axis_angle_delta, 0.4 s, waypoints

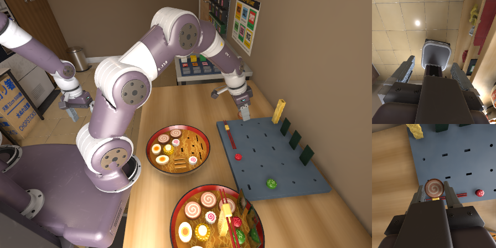R 407 -586 115, 8 -35 -93, -98 -20 -1, 49. L 341 78 104, 0 0 -100, 0 -100 0, 94. Base. Camera -208 -423 594, 74 10 -67, 10 -99 -3

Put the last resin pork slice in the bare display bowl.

right position: -6.5 12.8 1.1; rotation: 0.80 0.58 -0.16 0.7; gripper: 3.9
left position: 0.0 0.0 0.0; rotation: -0.42 -0.90 -0.08 0.1
base: 0.0 0.0 0.0
